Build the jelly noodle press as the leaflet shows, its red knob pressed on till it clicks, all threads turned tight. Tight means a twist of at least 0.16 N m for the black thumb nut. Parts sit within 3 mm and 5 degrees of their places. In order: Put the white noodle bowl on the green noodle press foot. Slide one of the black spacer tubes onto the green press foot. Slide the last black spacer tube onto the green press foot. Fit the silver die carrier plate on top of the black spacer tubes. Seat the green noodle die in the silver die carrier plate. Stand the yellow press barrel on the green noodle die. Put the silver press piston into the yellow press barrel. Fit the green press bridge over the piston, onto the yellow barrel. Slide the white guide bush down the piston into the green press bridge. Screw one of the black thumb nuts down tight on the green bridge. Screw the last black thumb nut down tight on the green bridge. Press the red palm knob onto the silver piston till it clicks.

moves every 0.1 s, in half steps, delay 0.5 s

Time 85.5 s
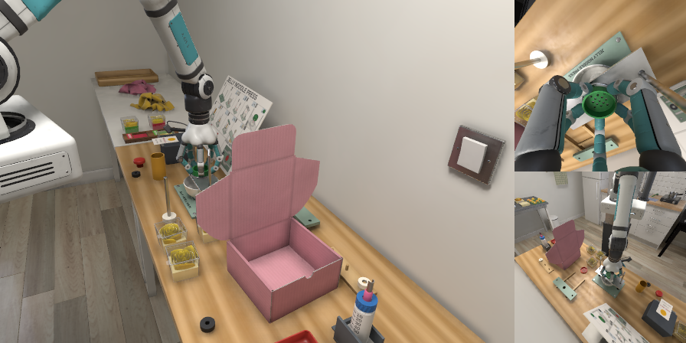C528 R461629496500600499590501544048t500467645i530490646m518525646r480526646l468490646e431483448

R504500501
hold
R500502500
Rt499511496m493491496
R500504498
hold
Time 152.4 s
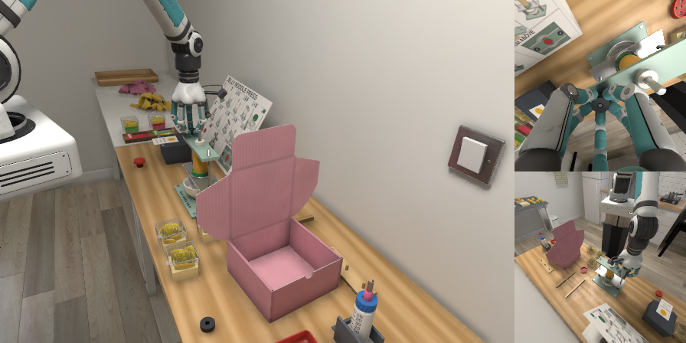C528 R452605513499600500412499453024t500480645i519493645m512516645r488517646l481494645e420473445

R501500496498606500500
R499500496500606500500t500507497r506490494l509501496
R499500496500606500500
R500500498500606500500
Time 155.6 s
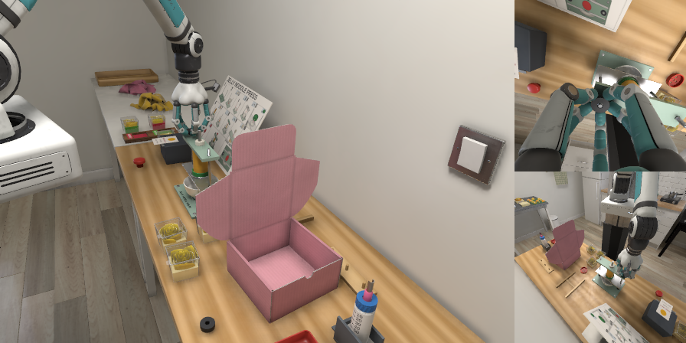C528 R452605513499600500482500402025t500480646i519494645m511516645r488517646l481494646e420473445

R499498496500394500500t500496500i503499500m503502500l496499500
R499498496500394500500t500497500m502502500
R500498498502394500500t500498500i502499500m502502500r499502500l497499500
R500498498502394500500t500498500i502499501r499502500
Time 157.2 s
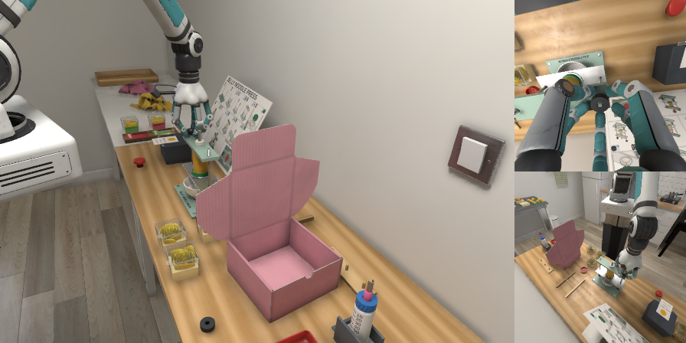C528 R452605513499600500553500585038t500473646i526492646m516522646r484522646l474491647e420473445

R501496496500394500500
R499498496500394500500
R500498498500394500500
R500498498502394500500
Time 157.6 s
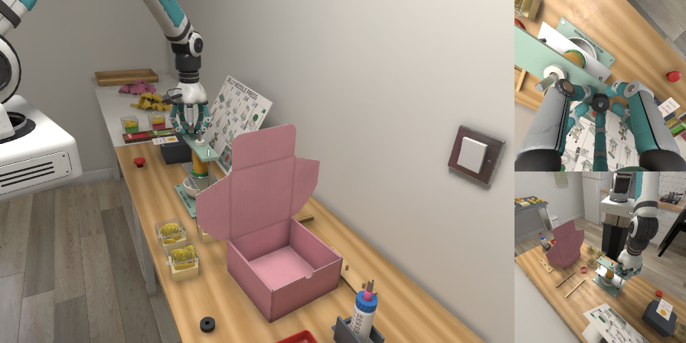C528 R452605513500600500476500597038t500473646i526492646m516522647r484522646l474491647e420473445

R500498498502392500500
R499498496500394500500
R499498496500394500500
R500498498502394500500
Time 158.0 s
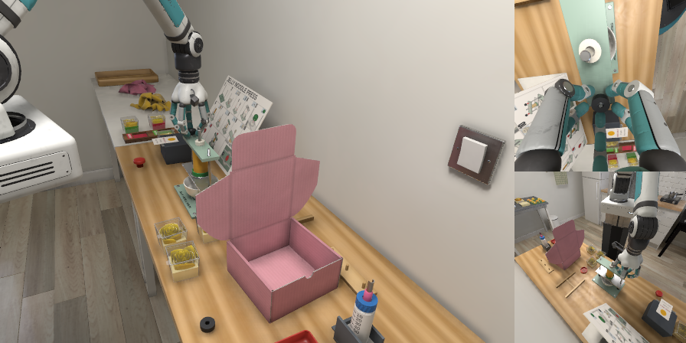C528 R452605513500600500410500543038t500473646i526492646m516522647r484522646l474491647e420473445

R502498498502400500500
R501498496500438500500
R499498496500478500500
hold
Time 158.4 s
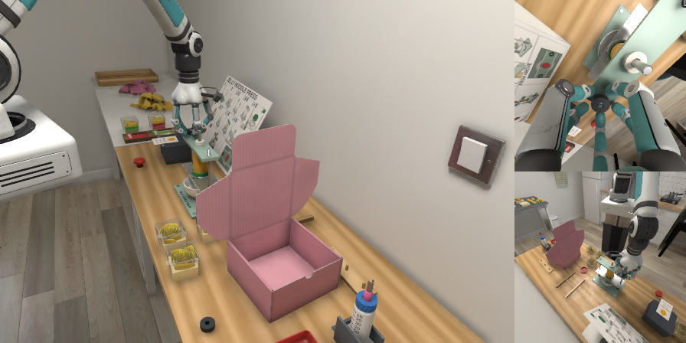C528 R452605513500600500403500475038t500473646i526492646m516522647r484522646l474491647e420473445

hold
Rt500501500i499500500m499498499r500499500l502501499
R499496496500502500500t500504501i496501501m497495500r502497501l506502500
R499496496500506500500
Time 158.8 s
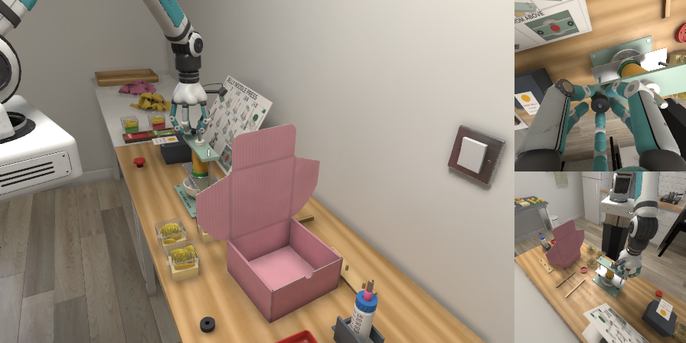C528 R452605513500600500433500426038t500473646i526492646m516522647r484522646l474491647e420473445

R500496498500512500500t500504500i495502500m497496500r503496500
R500498498500524500500t500501499i498501499m499499499r501498499l502501499
R500498498500540500500t500505498i493502497m496495497r504494497l506502497
R499498496500566500500t500508497i490503495m493491495r506491495l510503495
R499498496500590500500t500509496i488504494m492490494r508490494l512504494
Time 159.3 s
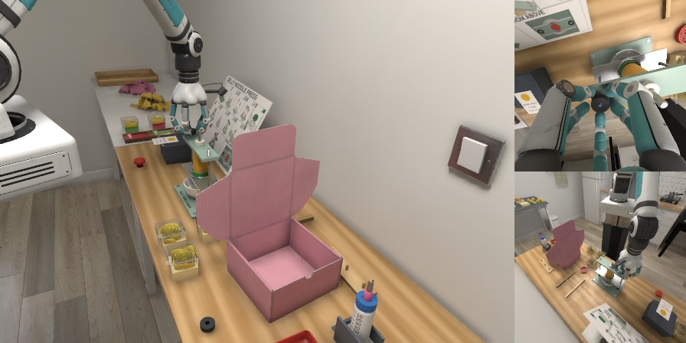C528 R452605513500600500432500427034t500475647i524492647m514520647r485521647l477492647e420473445

R500496498500604500500i489505494
R500496498500606500500
R500496498500606500500t500506497
R499496496500606500500l511502495
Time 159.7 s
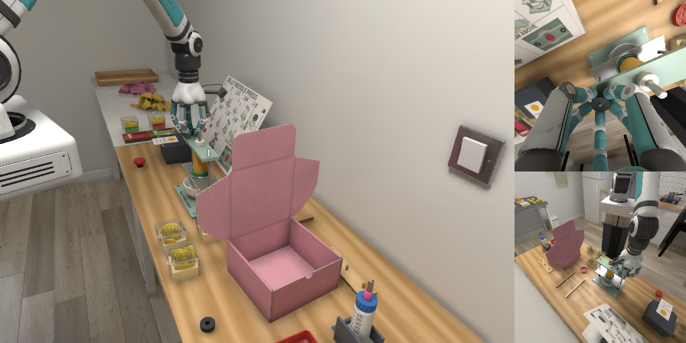C528 R452605513500600500417500445026t500479646i520493646m512517646r487517646l480494646e420473445

R499496496500606500500
R500496498500606500500
R500496498500606500500
R500496498500606500500
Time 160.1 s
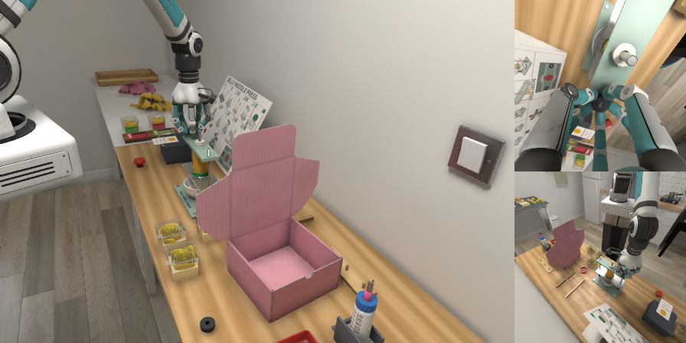C528 R452605513500600500402500518024t500480645i519492646m512516646r488516646l481495646e420473445

R500496498500606500500
R500496498500606500500
R500496498500606500500
R500496498500606500500i490506495r506492495
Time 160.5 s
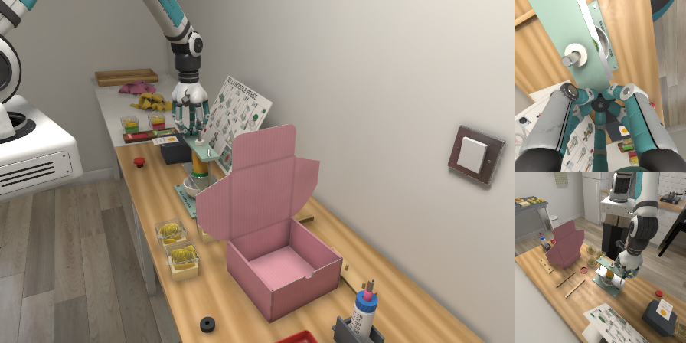C528 R452605513500600500443500582024t500480645i519492646m512516646r488516646l481494646e420473445

R500496498500606502500
R500496498500606502500
R500496498500606500500
R500496498500606500500
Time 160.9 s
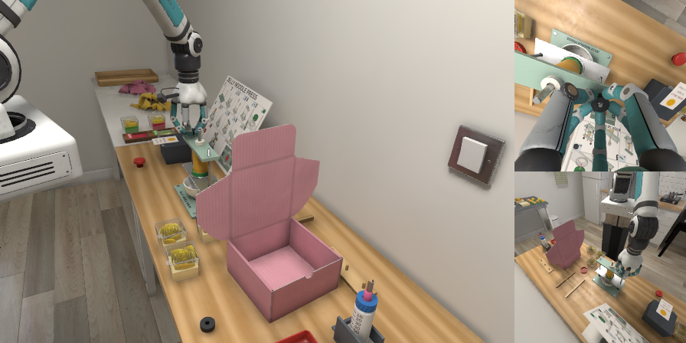C528 R452605513500600500519500598024t500480645i519492646m512516646r488516646l481494646e420473445

R500496498500606500500
R500496498500606500500
R500496498500606500500
R500496498500606500500
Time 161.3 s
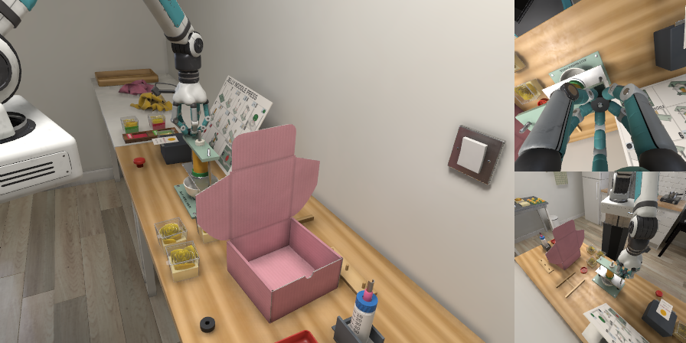C528 R452605513499600500583501556024t500480645i519493646m512516646r488516646l481494646e420473445

R500496498500606500500r507492495l512502494
R500496498500606500500
R500496498500606500500
R500496498500606500500
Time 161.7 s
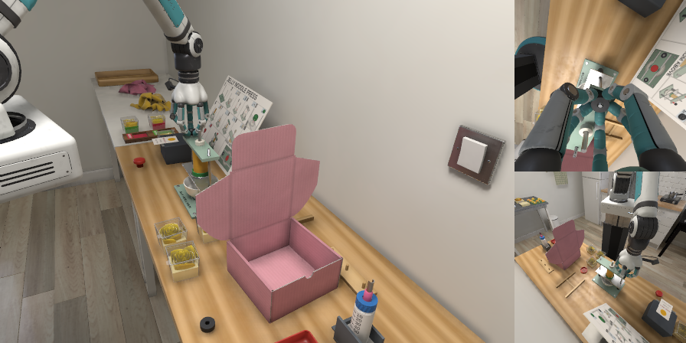C528 R452605513499600500596500471024t500480645i519493646m511516646r487516646l481494646e420473445

R500496498500606500500
R500496498500598500500
R499496496500562500500
hold
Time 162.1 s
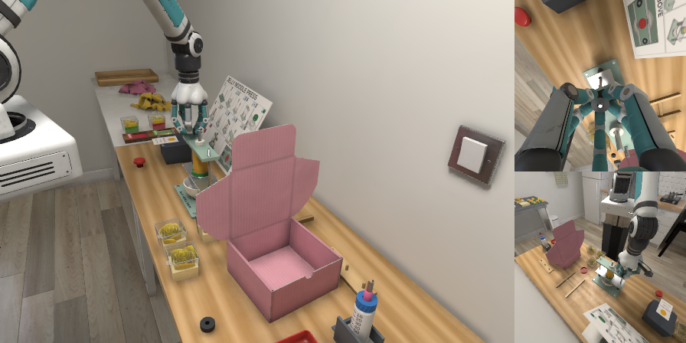C528 R452605513499600500555500416024t500480645i519493646m511516646r488516646l481494646e420473445

R500496498500504500500
hold
hold
R501496496500496500500t500505498i493505496m495493496r505494496l509502495
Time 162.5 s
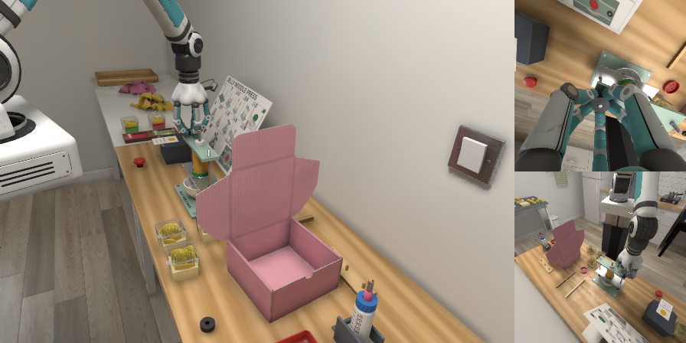C528 R452605513499600500483500402024t500480645i519493646m512516646r488516646l481494646e420473445

R501496496500490500500t500502500i497502499m498498499r502498499l503501499
R502496498500478500500t500499500i501500500m501500500r500501500l499500500
R499496496500462500500m501500500
R499498496502434500500i501499500m501500500r500501500
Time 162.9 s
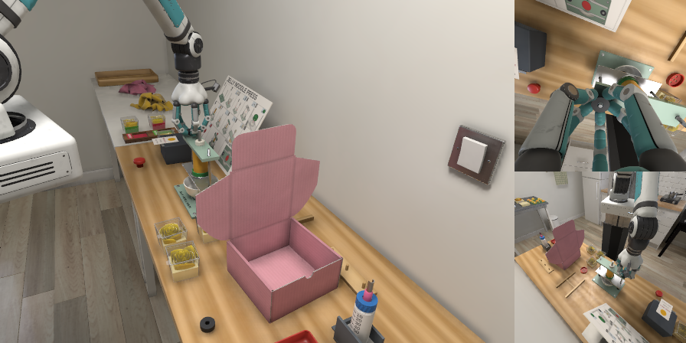C528 R452605513499600500481500402024t500480645i519493646m512516646r488516646l481494646e420473445

R499498496502408500500t500499500i501499500m501501500l499500500
R499498496500396500500t500497500i503499500m502502500r499502500l497499500
R500498498500394500500t500496499i504499499m503503499r498503499l496499499
R502498498500394500500t500497499m502502499
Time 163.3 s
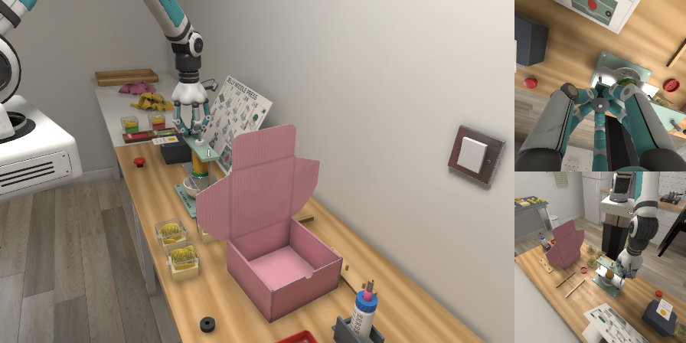C528 R452605513499600500493500400027t500479646i520493646m512517646r486517646l480494647e420473445

R501498496500394500500t500498500i503499500m502502500r499502500l497499500
R499498496502394502500t500498501m501502501r499502501
R500498498502394502500i502500501l498499501
R500498498500394500500
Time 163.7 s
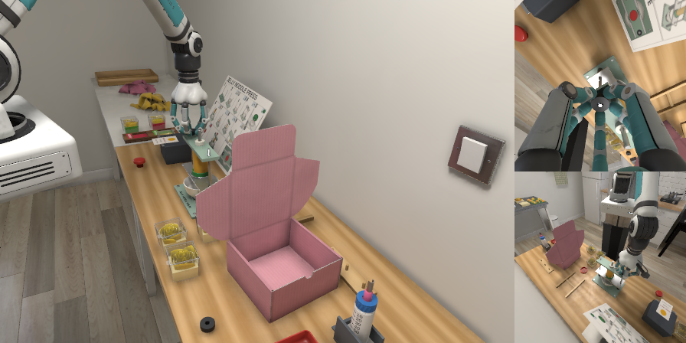C528 R452605513500600500565500424032t500476646i522492646m514519646r486519646l478493646e420473445

R499498496500392500500m501501500
R499498496502392500500
R502498498502394500500
R500498498500394500500
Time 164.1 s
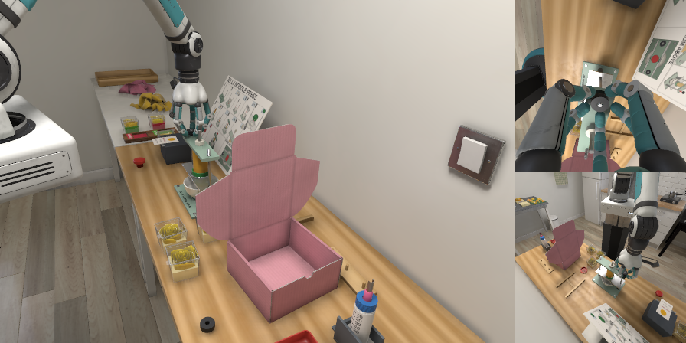C528 R452605513499600500599501483037t500474646i525491646m515521646r484521646l475492646e420473445

R499498496500394500500
R499498496500394500500
R500496498502394500500
R500498498502394500500
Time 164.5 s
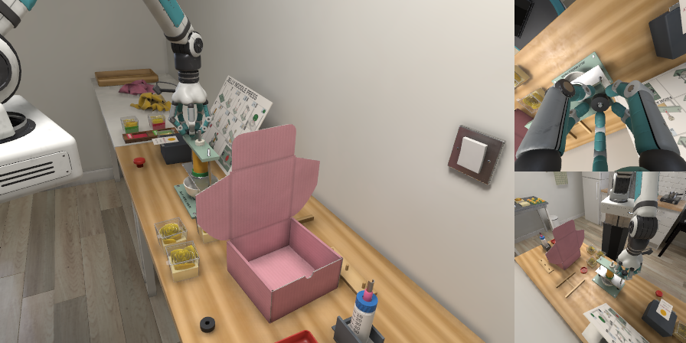C528 R452605513500600500575500566038t500473646i526492646m516522646r484521646l474492646e420473445

R501498496500394500500
R501498496500394500500
R500498498502394500500
R500498498502394500500
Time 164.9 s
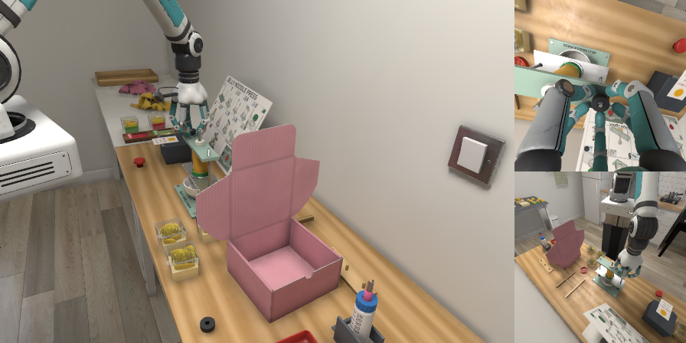C528 R452605513500600500515500599038t500473646i526492646m516522646r484521646l474492646e420473445

R499496496500394500500
R499498496500394500500
R500498498502394500500
R500498498502394500500
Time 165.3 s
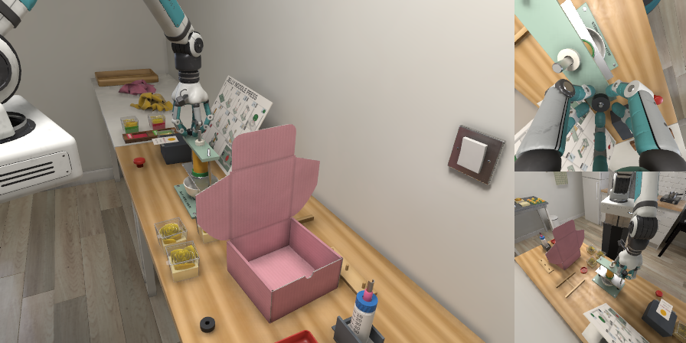C528 R452605513499600500440500580038t500473646i526492646m516522646r484521646l474492646e420473445

R499496496500394500500
R499498496500394500500
R500498498502400500500
R500498498502438500500
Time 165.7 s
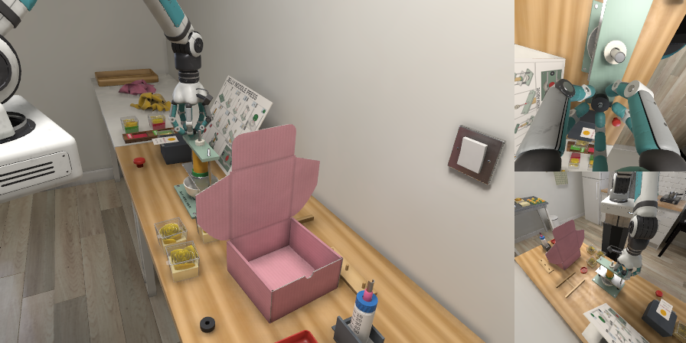C528 R452605513499600500401499513038t500473646i526492646m516522646r484521646l474492646e420473445

R499498496500478500500
hold
R502498498
Rt500501500i499500500m499499500r501499500l501500500
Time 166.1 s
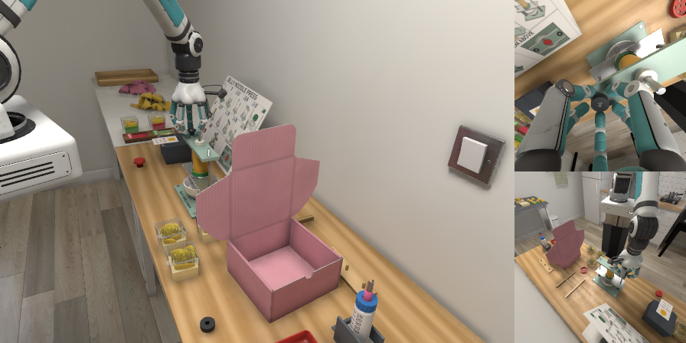C528 R452605513499600500421499439038t500473646i526492646m516522646r484521646l474492646e420473445

Rt500504500i496501500m497496500r503496500l505501500
R500498498502502500500
R500498498500506500500t500504500i496501500m497496500r503496500l505502500
R500498498500512500500t500504500i495502500m497496500r502497500l504502500
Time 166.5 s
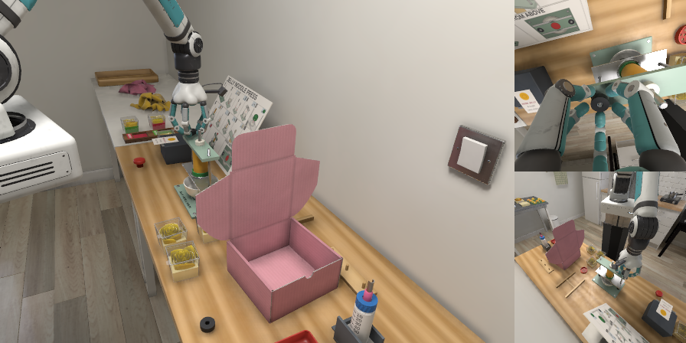C528 R452605513499600500433499425038t500473646i526492646m516522646r484521646l474492646e420473445

R500498498500524500500t500501500i498501499m499499499r501498499l502501499
R500498498500538500500t500502499i495502497m497496497r504495497l505502497
R502498498500566500500t500503498i494502496m496494496r505493496l507502496
R499498496500592500500
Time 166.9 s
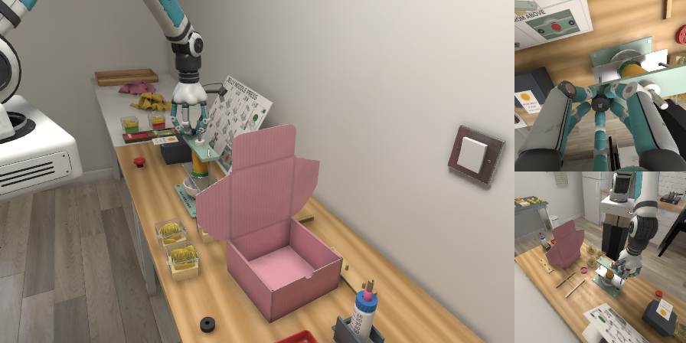C528 R452605513500600500432500426031t500477646i523492646m514519647r486519647l478493647e420473445

R499496496500604500500t500503498i494503497m495494497r504493496l507501497
R502496498500606500500t500504498i493504496m495494496r505493495l508502496
R502496498500606500500i491505496m494494496r506492495l509502496
R500496498500606500500t500505498i491505495m494493495l509502495
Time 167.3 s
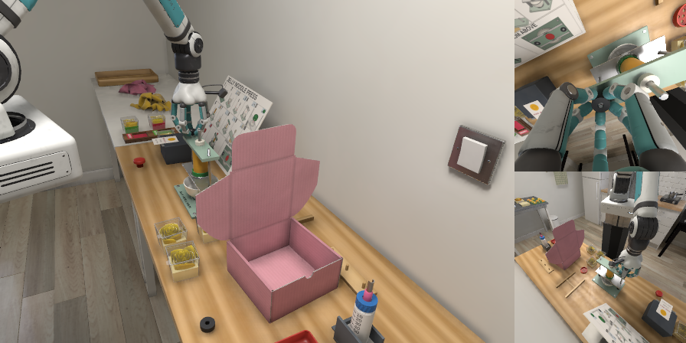C528 R452605513499600500417499444026t500479646i520493646m513517646r488517646l481494646e420474445

R500496498500606500500
R500496498498606500500
R500496498498606500500
R500496498500606500500
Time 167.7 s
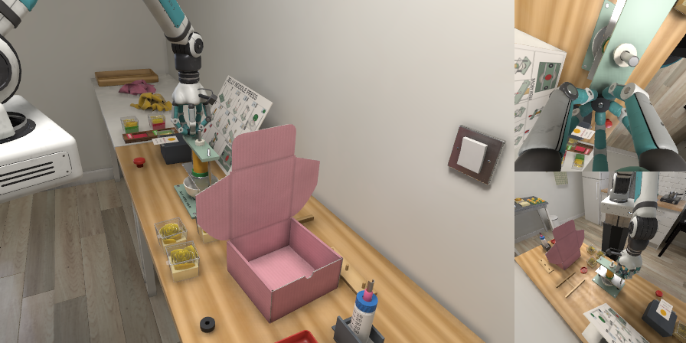C528 R452605513499600500401499517024t500480645i520492645m513516645r488516646l481494645e420473445

R500496498500606500500
R500496498500606500500
R500496498500606500500
R500496498500606500500
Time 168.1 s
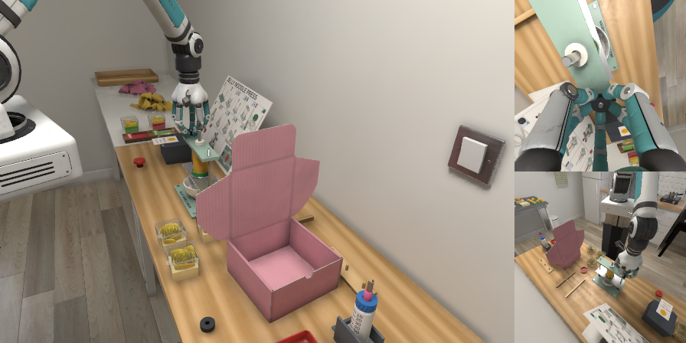C528 R452605513499600500443500582024t500480645i519492645m513516645r488516645l482494645e420474445

R500496498500606500500
R500496498500606500500
R500496498500606500500
R500496498500606500500
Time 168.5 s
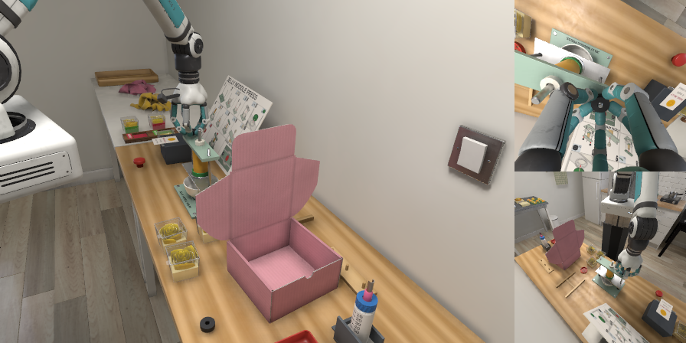C528 R452605513499600500518500598024t500480645i519492645m512515645r488516645l481494645e420474445

R500496498500606500500i492506495m494494496
R500496498500606500500
R502496498500606500500
R502496498500606500500
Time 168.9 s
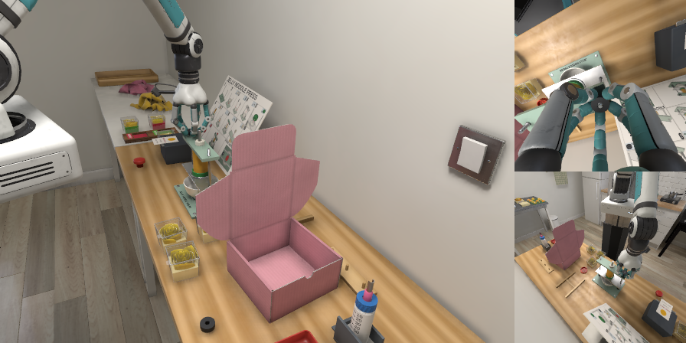C528 R452605513499600500583501556024t500480645i519492645m512515645r488516645l481494645e420474445

R502496498500608500500
R502496498500608500500
R502496498500606500500
R502496498500606498500
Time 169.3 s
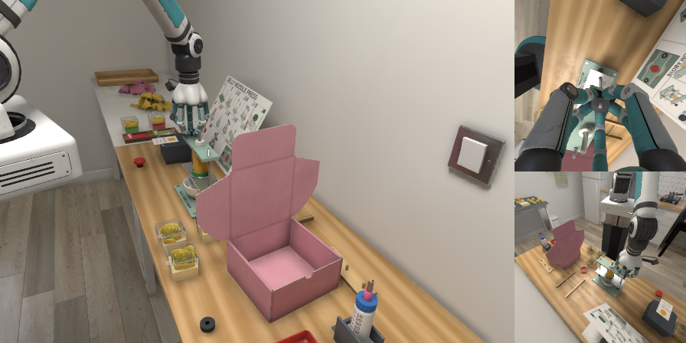C528 R452605513499600500598501481024t500480645i519492645m512516645r488516646l481494645e420474445

R502496498500606498500
R500496498500598500500
R502496498500562500500r507493495l510503495
hold
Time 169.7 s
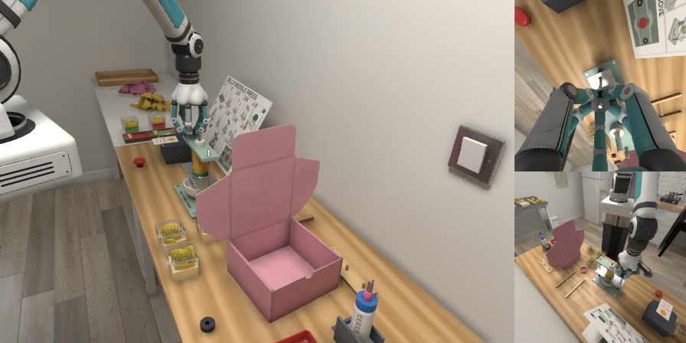C528 R452606513499600500555500416024t500480645i519493645m512516645r488516646l481494645e420474445

R502496498500504500500
hold
Rt500503498i494503497m496495497r505494496l507502496
R501494496502494500500t500501499i498501499m499498499r502498499l503501499
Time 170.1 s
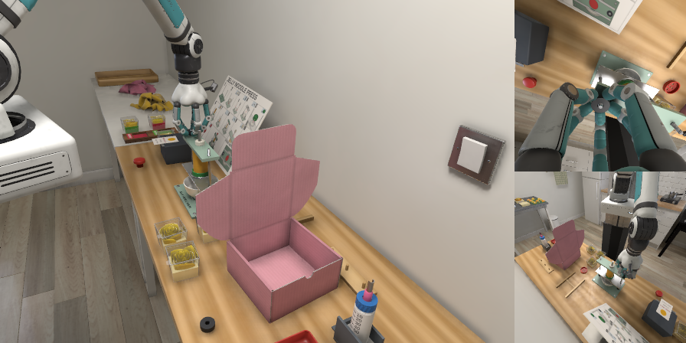C528 R452606513499600500485500401024t500480645i519493645m512516645r488516646l481494645e420474445

R501494496502488500500t500499500i501500500m500501500r500501500l499500500
R501494496500478500500
R499494496500462500500t500499500i501500500m501500500r500501500
R499496496500432500500t500499500i501499500m501500500l499500500
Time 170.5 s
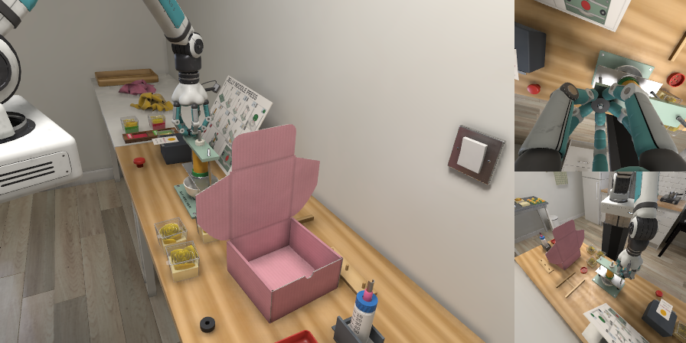C528 R452606513499600500480500402024t500481645i519493645m512516645r488517646l481495645e420474445

R499498496500406500500t500497500i503499500m502502500r499502499l497499500
R499500496500396500500t500497500i502499500m503503500
R499500496502394500500m502502500l498499499
R500498498502394500500t500498500i502500500r499502500l498499500
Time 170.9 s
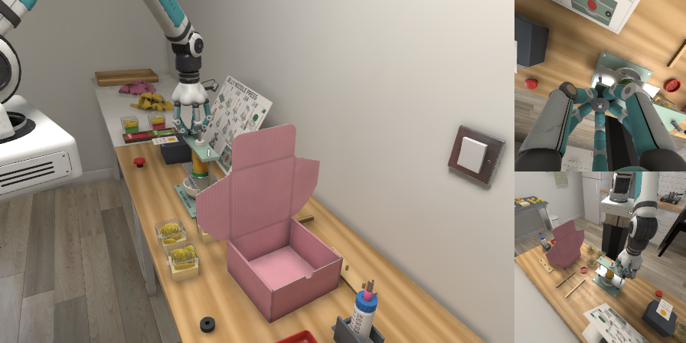C528 R452605513499600500492500400028t500479645i520493645m512518645r486518646l479494646e420473445

R500496498500394500500t500498501i503500501m501501501r499502501
R499498496500394500500t500498501l498499501
R499498496502394500500t500498501i503500501m501502501
R502498498502394500500
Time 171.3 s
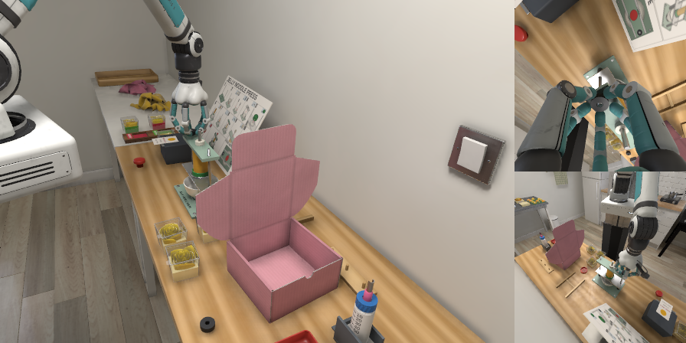C528 R452605513499600500557500418032t500476645i522492645m514520645r486520646l477493646e420473445

R502498498500394500500r499501500
R499498496500394500500
R499498496500394500500
R499498496500394500500
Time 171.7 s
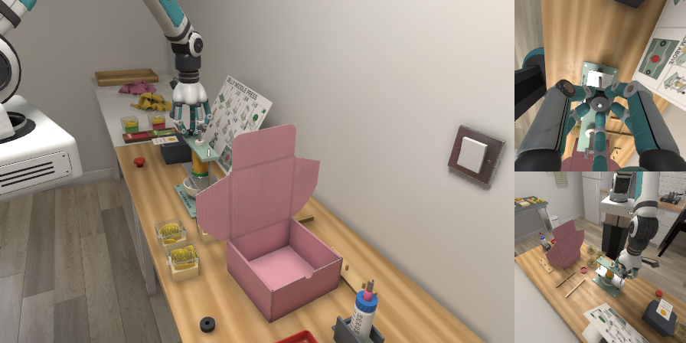C528 R452605513500600500599500483036t500474646i524492646m515521646r485521646l475492646e420473445

R500498498500394500500
R500498498500394500500
R500498498500394500500
R499498496502394502500
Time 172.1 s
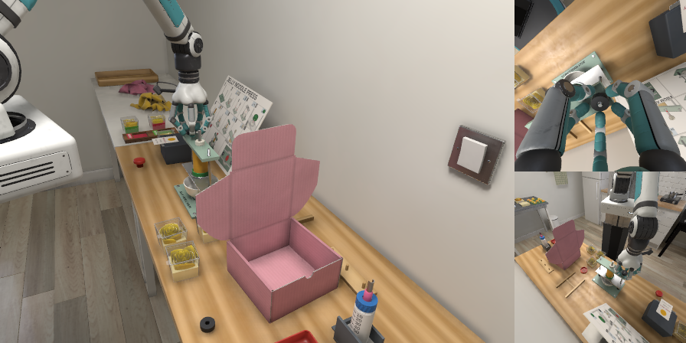C528 R452605513500600500581500558038t500473646i526492646m516522646r484522646l475492646e420473445

R499498496502394502500
R502496498500394500500
R500498498500394498500
R500498498502394500500
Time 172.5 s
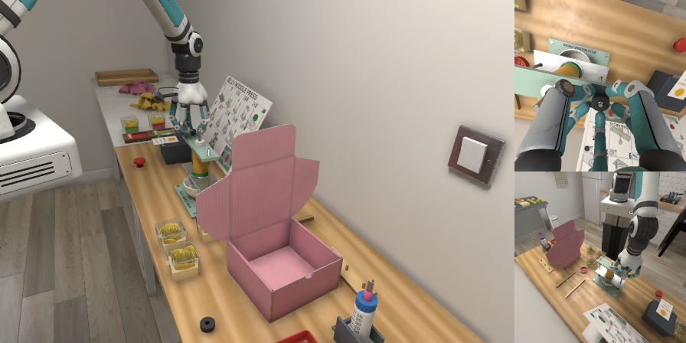C528 R452605513500600500515500599039t500473646i526492646m516522647r484522646l475492646e420473445

R499498496502394500500
R501496496500394500500
R499498496500392500500
R500498498502394500500
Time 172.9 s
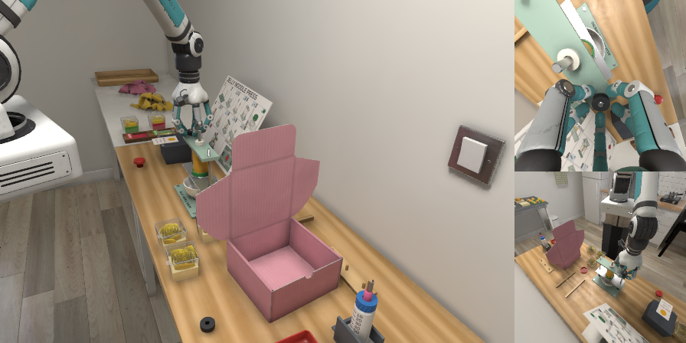C528 R453605513499600500440500580039t500473646i526492646m516522647r484522646l475492646e420473445

R500498498502394500500
R499498496500394500500
R499498496500400500500
R500498498500438500500
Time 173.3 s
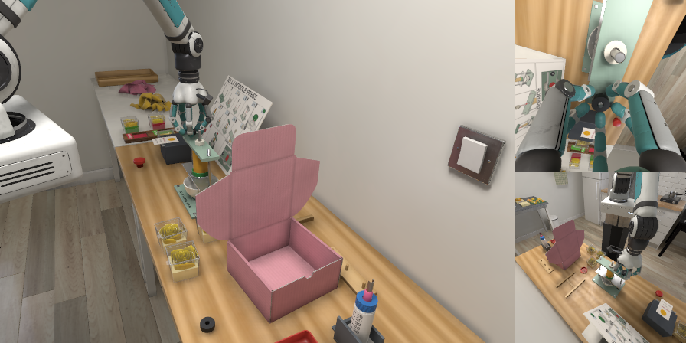C528 R452605513499600500400499503039t500473646i526492646m516522647r484522646l475492646e420473445

R500498498502478500500
hold
hold
R501498496500502500500t500501500i499500500m499499500r501499500l501500500
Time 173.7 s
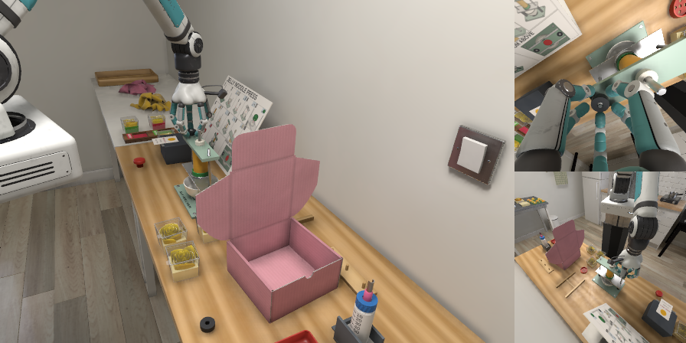C528 R452605513500600500421499439039t500473646i526492646m516522647r484522646l475492646e420473445

Rt500505500i496501500m497496500r503496500l504501500
R499498496500506500500
R499498496500512500500t500505500i496501500m497496500r503496500l504501500
R500498498500524500500t500504500i496501500m498496500r503496500l504501500
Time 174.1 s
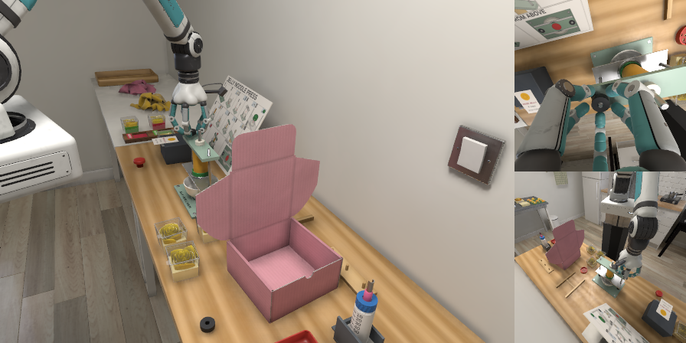C528 R452605513500600500433500425039t500473646i526492646m516522647r484522646l475492646e420473445

R500498498500538500500t500501500i498500500m500499500r501499500l501500500
R500498498500566500500t500503498i496501498m497496497r503496497l504501498
R499498496500592500500t500506497i492503496m494493495r505492495l508502496
R499498496500604500500t500507497i491504495m493491495r506491495l510503495
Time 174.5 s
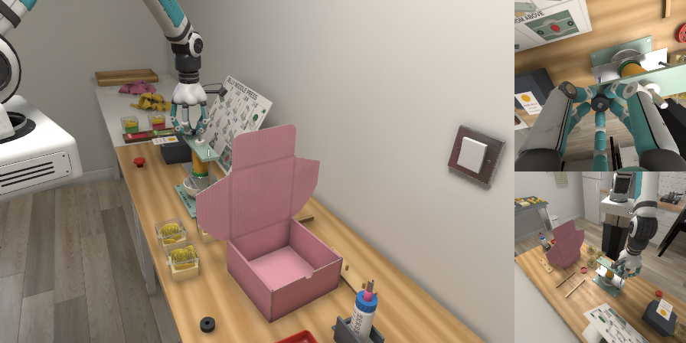C528 R452605513500600500431500428031t500477646i523493646m514519647r486519646l478493646e420473445

R500496498500606500500t500507497i490504495m493491495r506491495l510503495
R500496498500606500500i491504495
R502496498500606500500m493492495l510502495
R502496498500606500500
